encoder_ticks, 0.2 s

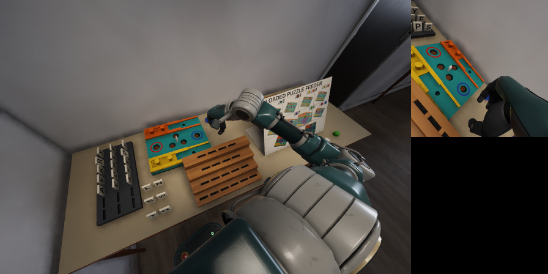R joints -15 57 17 134 49 -77 24, 407 -298 209, 0 0 -100, 100 7 0, 21, tips 15 22 124, 15 72 125, 6 44 74, -10 40 66, -21 39 59. Torso joints 760. Base. Head -34 54. Camera 112 -44 691, 48 -33 -82, -57 -82 0
1876,2693,2238,3572,2607,1171,2326,21,15,22,124,15,72,125,6,44,74,-10,40,66,-21,39,59,760,0,0,2048,1656,2668

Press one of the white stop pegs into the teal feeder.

1875,2692,2239,3572,2607,1171,2327,21,16,22,124,15,72,125,6,44,75,-10,40,66,-22,39,59,760,-3,-22,1988,1657,2668
